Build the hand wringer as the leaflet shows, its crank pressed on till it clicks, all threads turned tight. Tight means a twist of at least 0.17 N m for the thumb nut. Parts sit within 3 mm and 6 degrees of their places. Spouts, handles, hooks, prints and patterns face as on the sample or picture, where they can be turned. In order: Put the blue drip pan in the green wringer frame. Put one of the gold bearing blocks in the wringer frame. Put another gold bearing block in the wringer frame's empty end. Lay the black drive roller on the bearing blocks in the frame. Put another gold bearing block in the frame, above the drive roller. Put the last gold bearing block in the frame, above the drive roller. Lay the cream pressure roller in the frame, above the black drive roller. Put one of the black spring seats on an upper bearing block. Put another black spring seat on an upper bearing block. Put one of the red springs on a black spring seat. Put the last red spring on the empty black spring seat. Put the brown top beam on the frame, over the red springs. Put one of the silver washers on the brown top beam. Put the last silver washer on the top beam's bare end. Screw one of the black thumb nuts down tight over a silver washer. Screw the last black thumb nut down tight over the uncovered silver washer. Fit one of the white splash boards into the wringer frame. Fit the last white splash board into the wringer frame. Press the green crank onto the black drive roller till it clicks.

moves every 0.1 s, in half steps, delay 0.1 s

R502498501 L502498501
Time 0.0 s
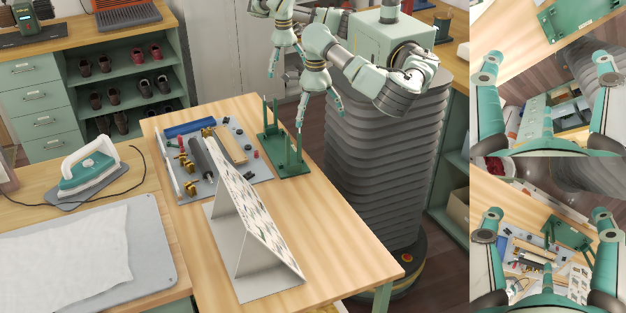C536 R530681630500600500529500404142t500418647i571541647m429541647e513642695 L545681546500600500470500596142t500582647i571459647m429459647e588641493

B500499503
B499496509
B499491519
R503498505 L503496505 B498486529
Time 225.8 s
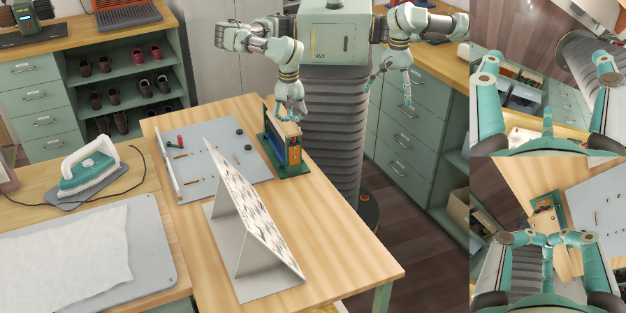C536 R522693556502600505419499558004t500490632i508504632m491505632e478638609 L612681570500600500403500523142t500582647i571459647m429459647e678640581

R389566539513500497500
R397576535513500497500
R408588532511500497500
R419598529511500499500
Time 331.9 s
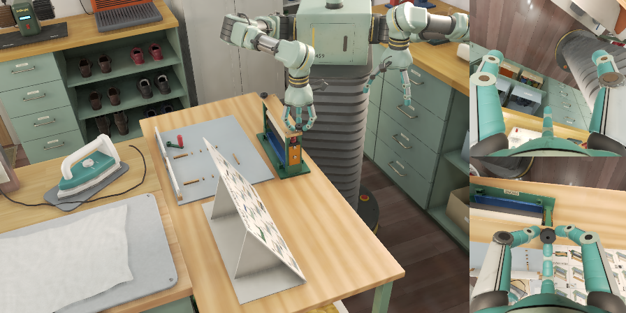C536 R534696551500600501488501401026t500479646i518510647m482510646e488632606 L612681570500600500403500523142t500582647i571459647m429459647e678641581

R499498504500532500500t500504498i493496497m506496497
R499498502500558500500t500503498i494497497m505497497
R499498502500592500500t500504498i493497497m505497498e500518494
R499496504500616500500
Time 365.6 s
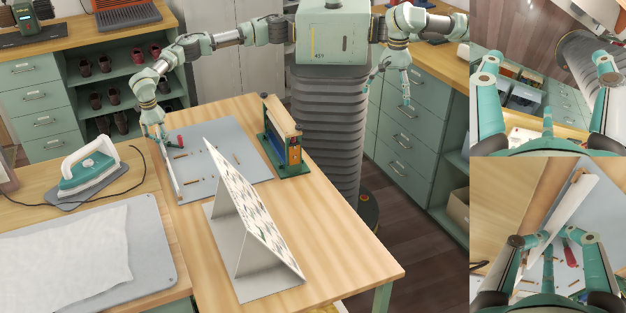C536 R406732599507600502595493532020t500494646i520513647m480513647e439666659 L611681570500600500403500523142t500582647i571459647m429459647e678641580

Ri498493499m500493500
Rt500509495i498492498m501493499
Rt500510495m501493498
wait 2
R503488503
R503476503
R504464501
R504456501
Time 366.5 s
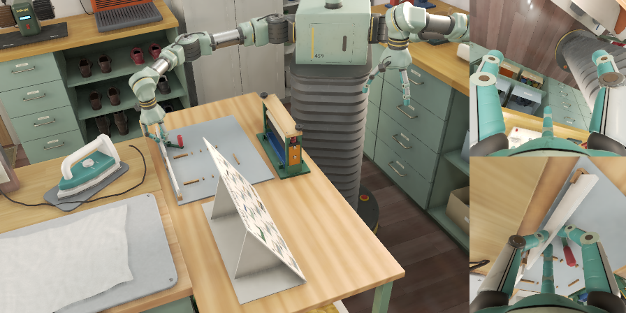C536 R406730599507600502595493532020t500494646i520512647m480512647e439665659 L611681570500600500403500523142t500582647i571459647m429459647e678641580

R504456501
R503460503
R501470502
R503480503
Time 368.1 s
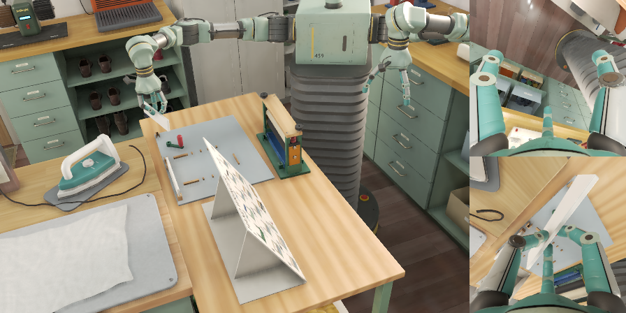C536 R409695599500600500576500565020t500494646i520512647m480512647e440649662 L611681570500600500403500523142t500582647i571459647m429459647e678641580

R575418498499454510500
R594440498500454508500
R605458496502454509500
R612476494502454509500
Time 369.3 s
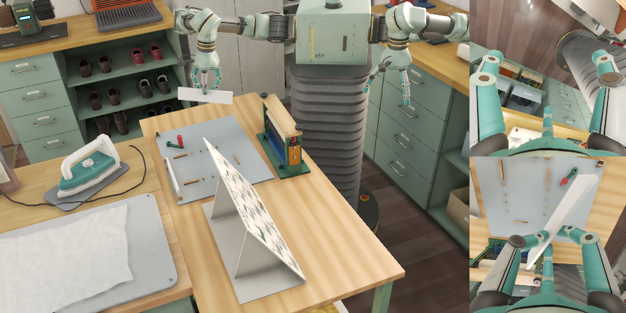C536 R462681595484599496502504600020t500494646i520512647m480512647e442640660 L611681570500600500403500523142t500582647i571459647m429459647e678641580

R614492495506454508500
R614492495506454508500
R614492495508456508500
R614490495507456510500
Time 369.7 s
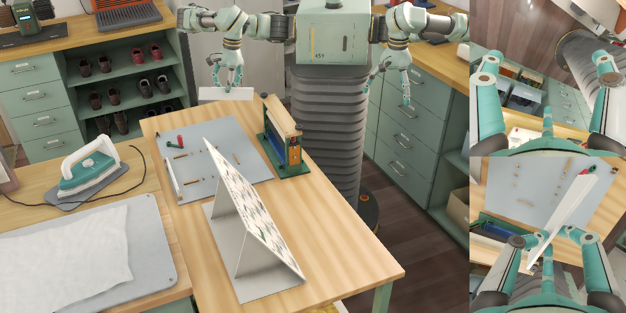C536 R481680594480598495474500597020t500494646i520512647m480512647e447635649 L611681570500600500403500523142t500582647i571459647m429459647e678641580

R614492495507456510500
R614490495507454510500
R614492495510454509500
R614490495510456509500
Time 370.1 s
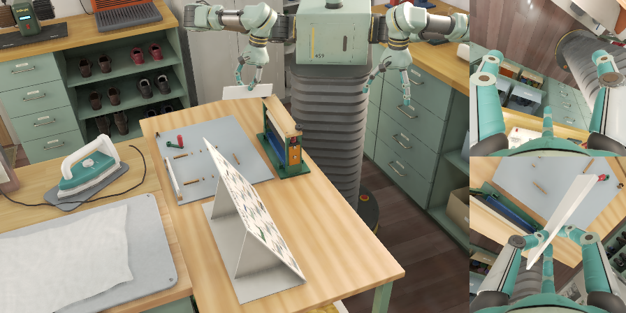C536 R501679593475596493449492586020t500494646i520512647m480512647e457629635 L611681570500600500403500523142t500582647i571459647m429459647e678641580

R614492495512456510500
R612492494511456512500
R611492496511456512500
R611492496511456512500
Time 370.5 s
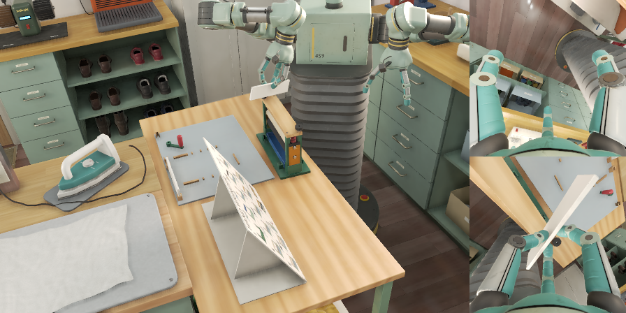C536 R520678591470595493429483568020t500494646i520512647m480512647e473623621 L611681570500600500403500523142t500582647i571459647m429459647e678641580

R611494496512456510500
R610502494512456510500
R606514493514456510500
R588540490513456512500
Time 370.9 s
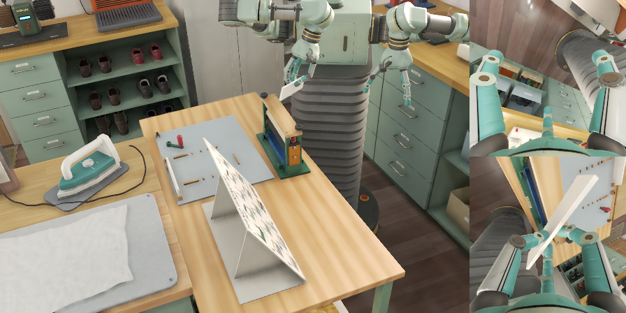C536 R540678590465593491415473546020t500494646i520512647m480512647e492619611 L612681570500600500403500523142t500582647i571459647m429459647e678641580

R563566489515458513500
R526588489515458513500
R495600488516458511500
R470602489516458511500
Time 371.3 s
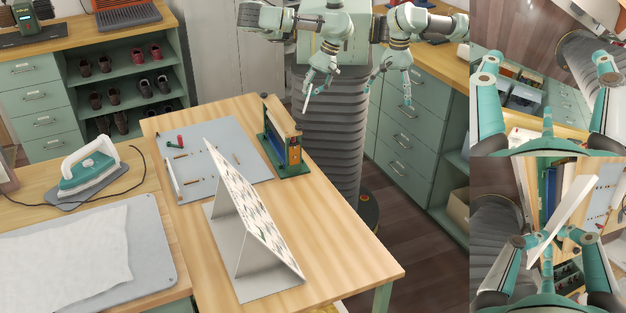C536 R547692587460591491409463520020t500494646i520512647m480512647e502624603 L612681570500600500403500523142t500582647i571459647m429459647e678641580

R458602492516458511500e483562479
R456600494516458511500
R456596494516458511500
R462586494516464511500
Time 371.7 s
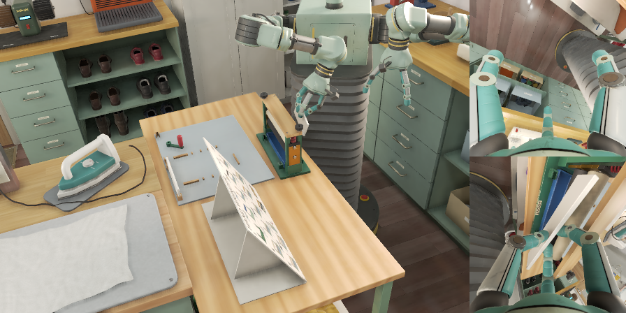C536 R540710585457590489411456493020t500494646i520512647m480512647e500634600 L611681570500600500403500523142t500582647i571459647m429459647e678641580

R466572495512472510500
R474556497507482506500
R480542498
R485524500
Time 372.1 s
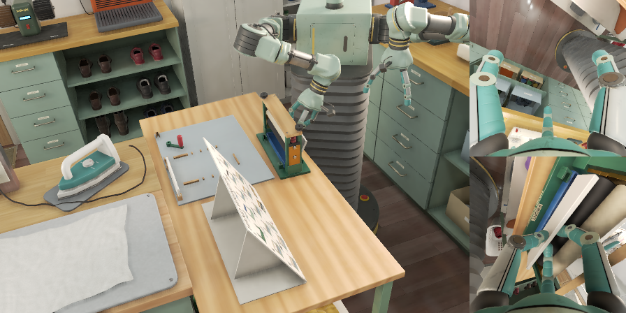C536 R535721584454588488415453478020t500494646i520512647m480512647e499640598 L612681570500600500403500523142t500582647i571459647m429459647e678641581

R493510502500500500500
hold
hold
R499496502
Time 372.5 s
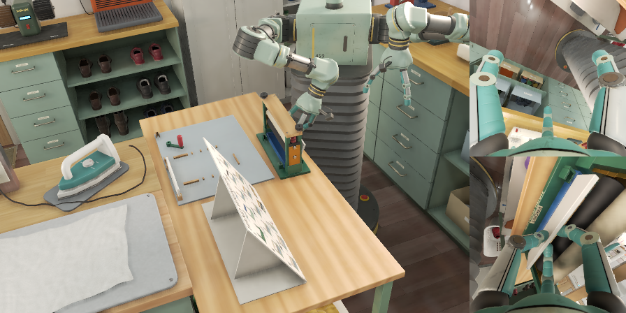C536 R535723584454588488415453478020t500494646i520512647m480512647e498641598 L612681570500600500403500523142t500582647i571459647m429459647e678641580

hold
R498498501
R495502503
R495504503
hold
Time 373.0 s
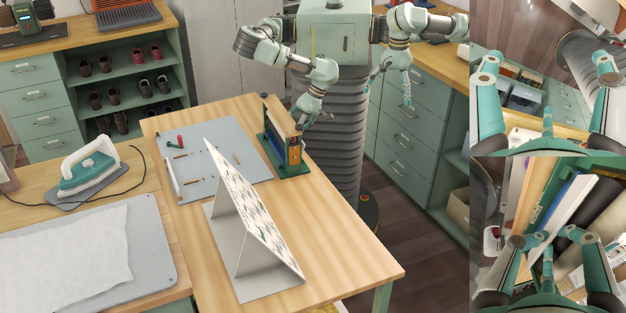C536 R534723584454588488415453478020t500494646i520512647m480512647e498642598 L612681570500600500403500523142t500582647i571459647m429459647e678641580

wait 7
R497500503
R495500503
R493500502
R495498503
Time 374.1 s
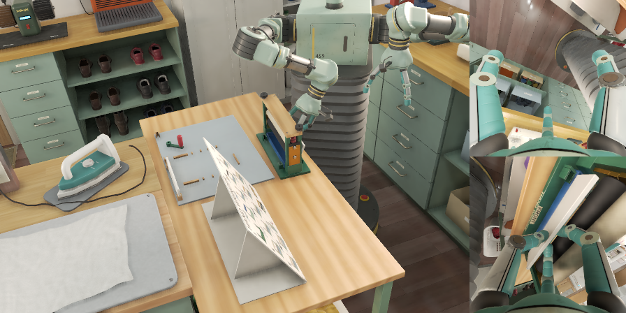C536 R534724584454588488415453478020t500494646i520512647m480512647e498642598 L612681570500600500403500523142t500582647i571459647m429459647e678641580

hold
hold
R499504502
R499512502501500498500
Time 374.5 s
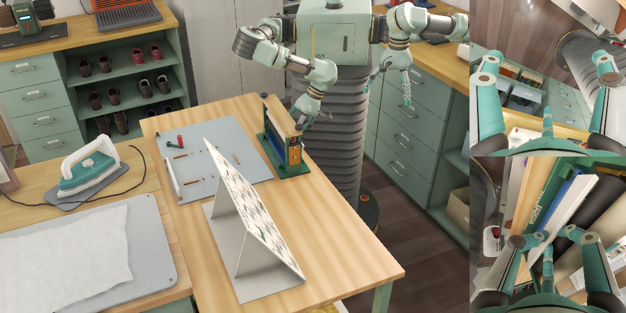C536 R534724584454588488415453478020t500494646i520512647m480512647e498642598 L612681570500600500403500523142t500582647i571459647m429459647e678641580

R499514502
R497510503
R497506503
R499504504
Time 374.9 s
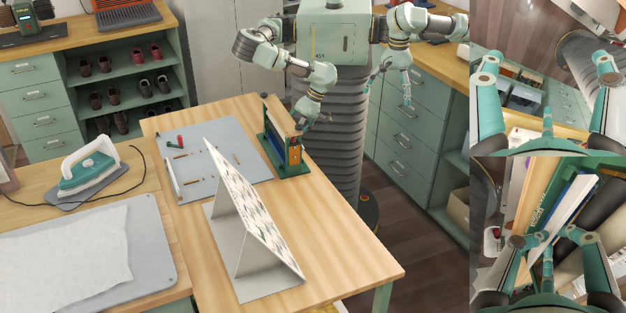C536 R533727584455588489414453478020t500494646i520512647m480512647e497644598 L612681570500600500403500523142t500582647i571459647m429459647e678641580

R503504505
R505502504
R505502504
R505500504501500498500
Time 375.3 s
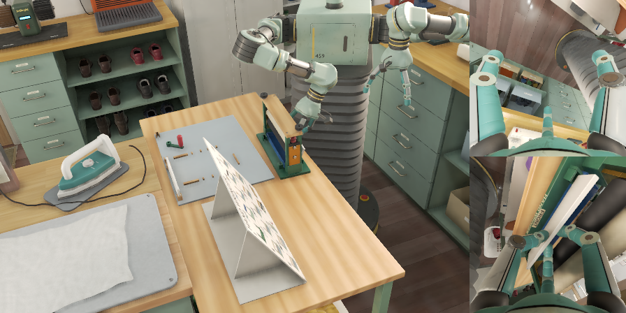C536 R534727584455588489414453478019t500494646i520512647m480512647e498645597 L612681570500600500403500523142t500582647i571459647m429459647e678641580

R498500501503500490500
R489498501505500483500
R484498499504500478500
R481498501504500480500
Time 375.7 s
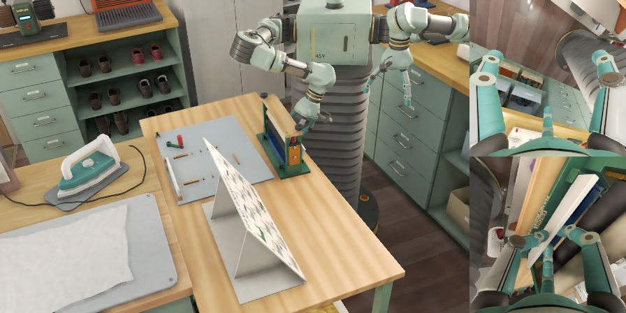C536 R534728584462592491411461477020t500494646i520512647m480512647e492646600 L612681570500600500403500523142t500582647i571459647m429459647e678641580

R487500501
R492500500502500494500
R498498501
hold
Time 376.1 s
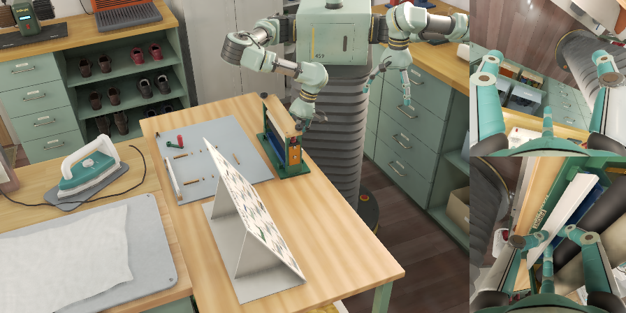C536 R532728584467594492409466477020t500494646i520512647m480512647e487647601 L612681570500600500403500523142t500582647i571459647m429459647e678641580

hold
R496502501500500500500
R494506500
R492510500
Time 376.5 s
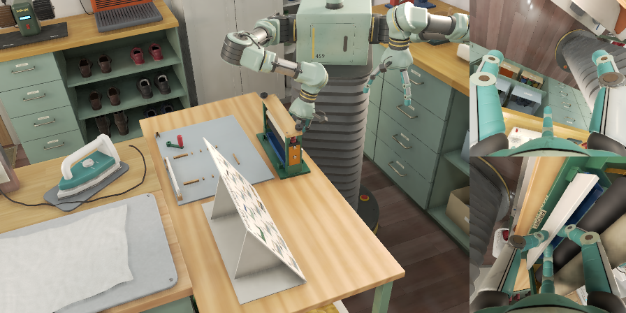C536 R532729583467594492409466476020t500494646i520512647m480512647e487648602 L612681570500600500403500523142t500582647i571459647m429459647e678641580

R494510500m500498500
R494510500500500500500t500509496m501498499
R494510500m501497499
Rt500508496i498493498
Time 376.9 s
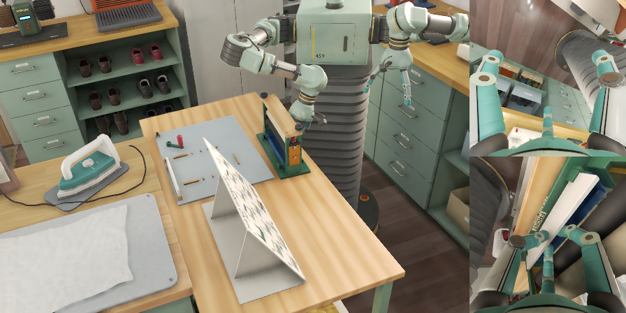C536 R532730583468594492409467477020t500494646i520513647m480513647e487649601 L612681570500600500403500523142t500582647i571459647m429459647e678641580

hold
Rm501497499
hold
hold
Rt500496499i501500499m499499499
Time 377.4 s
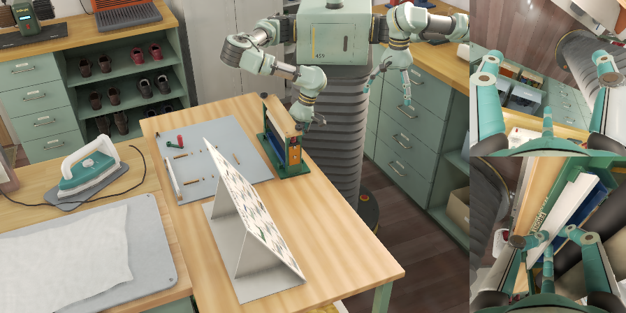C536 R531731583468594492409467477020t500494646i520513647m480513647e487649602 L612681570500600500403500523142t500582647i571459647m429459647e678641580

hold
Rt500496500
Rt500496499i501500500m499500500
Rt500496499
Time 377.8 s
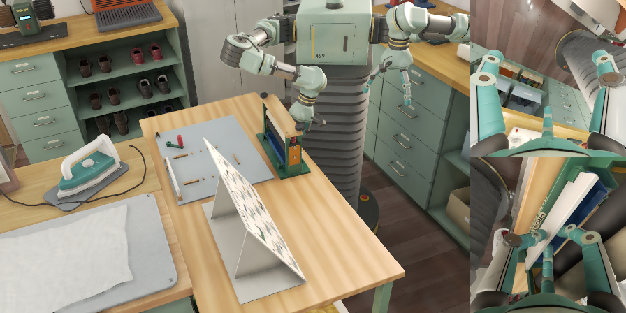C536 R531731583467594492409466476023t500489645i520512646m480512646e487649601 L612681570500600500403500523142t500582647i571459647m429459647e678641580

Rt500496500
hold
hold
hold
R501480504e495498503
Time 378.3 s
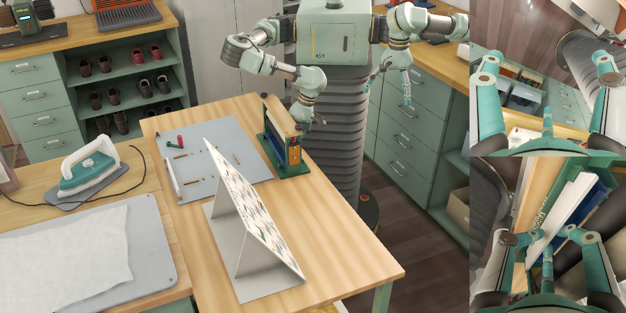C536 R531731583467594492409466476025t500485645i520512646m480512646e487649601 L612681570500600500403500523142t500582647i571459647m429459647e678641580

R505460505
R517434507
R532416511
R548400516501500498500t500495501
